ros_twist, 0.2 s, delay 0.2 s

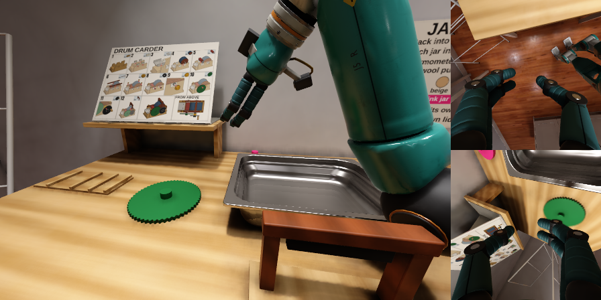R 512 -170 1064, 66 22 -71, -71 48 -52, 38, tips 0 -28 146, 12 27 146, -12 27 146. L 376 327 1061, 3 1 -100, -70 -71 -3, 33, tips 0 26 145, 12 -25 147, -12 -25 147. Base. Head -21 17. Camera 195 -33 1083, 89 -34 -30, -36 -93 0

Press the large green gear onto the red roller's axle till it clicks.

right_twist: {linear: {x: 0.000, y: 0.000, z: 0.000}, angular: {x: 0.00, y: 0.00, z: 0.00}}
right_gripper: {position: 0.038}
right_thumb: {thumb_x: 0.000, thumb_y: 0.000, thumb_z: 0.000}
right_index: {index_x: 0.000, index_y: 0.000, index_z: 0.000}
right_middle: {middle_x: 0.000, middle_y: 0.000, middle_z: 0.000}
left_twist: {linear: {x: 0.000, y: 0.000, z: 0.000}, angular: {x: 0.00, y: 0.00, z: 0.00}}
left_gripper: {position: 0.034}
left_thumb: {thumb_x: 0.000, thumb_y: 0.000, thumb_z: 0.000}
left_index: {index_x: 0.000, index_y: 0.000, index_z: 0.000}
left_middle: {middle_x: 0.000, middle_y: 0.000, middle_z: 0.000}
cmd_vel: {linear: {x: 0.009, y: 0.013}, angular: {z: 0.06}}
head: {pan: 0.00, tilt: 0.00}
